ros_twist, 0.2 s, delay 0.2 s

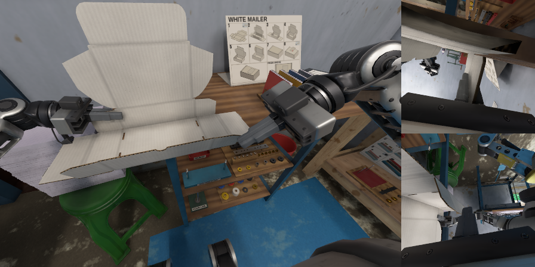R 280 -156 923, 6 79 -61, -99 -3 -13, 0. L 494 125 895, 1 -98 -18, 100 1 -1, 3. Base. Head -15 42. Camera 121 -22 1112, 72 -19 -67, -26 -97 0

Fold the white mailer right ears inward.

right_twist: {linear: {x: 0.034, y: -0.014, z: -0.141}, angular: {x: 0.26, y: -0.23, z: 0.08}}
right_gripper: {position: 0.000}
left_twist: {linear: {x: 0.000, y: 0.000, z: 0.000}, angular: {x: 0.00, y: 0.00, z: 0.00}}
left_gripper: {position: 0.001}
cmd_vel: {linear: {x: 0.000, y: 0.000}, angular: {z: 0.00}}
head: {pan: 0.00, tilt: 0.00}
